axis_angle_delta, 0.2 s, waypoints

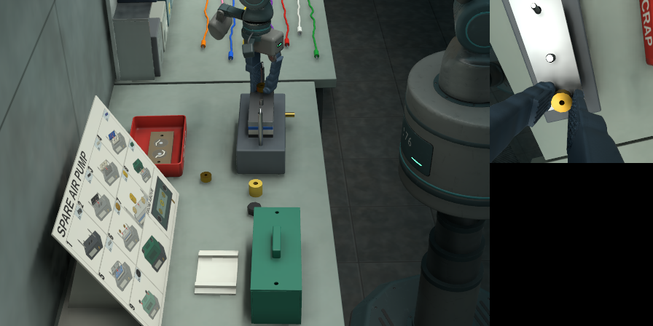R 470 -217 134, 1 1 -100, 63 -77 0, 23. Camera 965 1348 1146, -22 -77 -60, -95 30 -2

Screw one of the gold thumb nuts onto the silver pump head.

position: -0.6 -0.3 -0.2; rotation: -0.01 0.01 -1.00 30.8; gripper: 0.0
